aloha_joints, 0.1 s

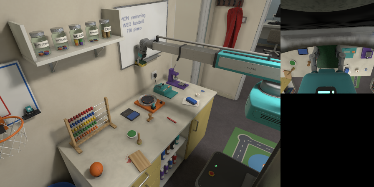R joints -1 228 226 0 -70 0, 1050 11 376, 34 0 -94, 0 -100 0, 39. Torso joints 776. Camera 60 1060 955, 58 -61 -54, -74 -67 -4
[-0.012, 0.228, 0.226, -0.003, -1.222, 0.008, 0.56, 0.776]

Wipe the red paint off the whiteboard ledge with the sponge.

[-0.012, 0.228, 0.226, -0.003, -1.222, 0.008, 0.53, 0.770]
